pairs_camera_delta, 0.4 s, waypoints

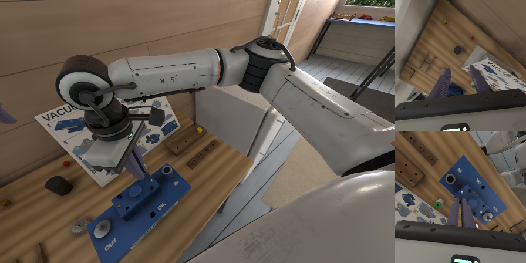R -155 111 389, 0 69 72, -10 71 -69, 8. L -454 -6 318, 0 70 72, -1 -72 70, 54. Base. Camera 1311, 0 -70 -72

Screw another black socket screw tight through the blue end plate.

R: position x=+0 y=+7 z=+7 grip=-7 | base forward=+0 left=+0 turn_left=+0.0
